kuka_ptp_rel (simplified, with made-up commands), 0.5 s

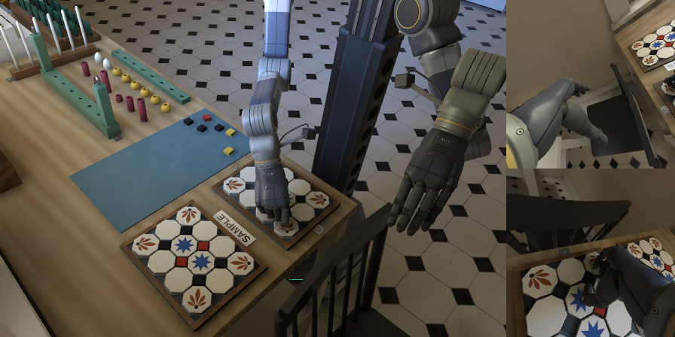R joints -43 36 8 61 14 -69 -7, 449 187 14, -27 10 -96, 69 72 -12, 21, tips 17 23 106, 17 73 107, 7 44 70, -10 41 62, -22 40 56. L joints 73 46 -39 112 42 -104 4, 422 420 231, 0 0 -100, -98 -19 0, 96, tips 15 12 123, 21 -106 124, 4 -106 125, -13 -107 122, -28 -104 102. Torso joints 603. Base. Camera 952 539 741, -53 -49 -69, -71 71 4

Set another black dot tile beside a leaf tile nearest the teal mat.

R: PTP_REL {A1 -3.76, A2 -5.35, A3 -5.44, A4 10.46, A5 -13.80, A6 3.82, A7 5.62}
R: GRIP(18.6)
R: SET_thumb({thumb_x 0.0, thumb_y 0.9, thumb_z 0.0})
R: SET_index({index_x -0.1, index_y -4.4, index_z 0.6})
R: SET_ring({ring_x 0.1, ring_y 0.3, ring_z 2.5})
R: SET_little({little_x 0.7, little_y -0.3, little_z 1.0})
